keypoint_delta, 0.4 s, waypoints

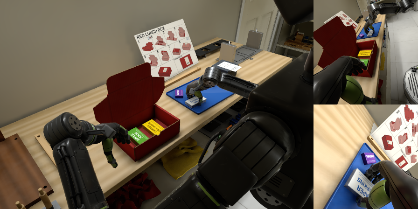R 177 661 961, 18 97 15, -61 -1 79, 46, tips 15 16 124, 21 77 126, 4 78 125, -13 77 122, -27 74 109. L -124 521 491, 27 96 0, -28 8 -96, 75, tips 15 -1 124, 21 -92 125, 4 -91 125, -12 -92 122, -27 -93 108. Base. Camera 1482, -1 58 82, 100 3 0

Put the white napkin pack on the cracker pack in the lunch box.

R499445499492500513510500489t500517497i500489498m500494499r500497500l500500500 L500500500501500504499500496t500499500i500500500m500500500r499500500l500500501 B500500500
